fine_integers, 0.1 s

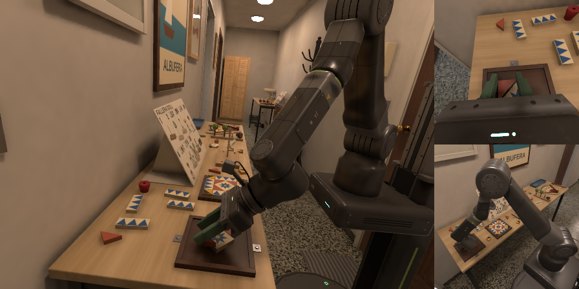R 575 296 49, 72 -3 -69, -4 -100 0, 38. Camera 560 724 389, 0 -96 -29, -100 -3 9
57546,29614,4934,28772,-561,12268,3763

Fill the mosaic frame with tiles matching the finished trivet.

57521,29619,4640,28778,-541,12229,132
